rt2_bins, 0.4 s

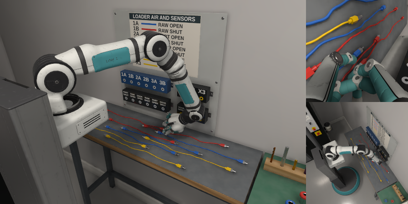R 575 -93 927, 5 73 -68, 96 14 22, 21, tips 0 -14 145, -13 4 120, 15 22 108, -8 12 147, 20 7 92. Base. Camera -322 -642 1646, 73 51 -46, 56 -83 -4

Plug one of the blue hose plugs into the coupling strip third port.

0 129 137 118 128 128 132 221 128 128 128 128 128 128 128 128 128 128 128 128 128 128 128 128 128 128
